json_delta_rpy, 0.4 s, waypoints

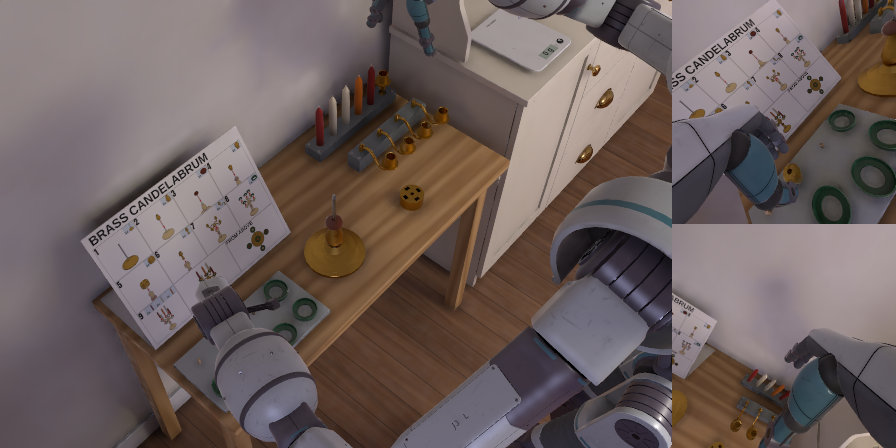R 679 -139 469, 0 0 -100, 100 0 0, 119, tips 21 -14 152, 30 130 154, 6 130 155. L 664 430 70, 0 -1 -100, -93 38 -1, 49, tips 21 -23 153, 30 -93 154, 6 -93 154. Base. Camera -68 888 1485, 41 -45 -79, -75 -67 -1

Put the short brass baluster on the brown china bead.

{"right": {"position": {"x": 0.2, "y": -0.1, "z": 0.0}, "thumb": {"thumb_x": -0.1, "thumb_y": 0.0, "thumb_z": 0.0}}, "left": {"position": {"x": 0.2, "y": -0.3, "z": -33.9}, "rotation": {"roll": 0.1, "pitch": 0.5, "yaw": 0.0}, "grip": 0.42, "thumb": {"thumb_x": 0.2, "thumb_y": -0.2, "thumb_z": 0.2}, "index": {"index_x": -0.1, "index_y": 0.8, "index_z": -0.1}, "middle": {"middle_x": 0.0, "middle_y": -0.2, "middle_z": 0.1}}, "base": {"forward": 0.1, "left": 0.0, "turn_left": 0.0}}
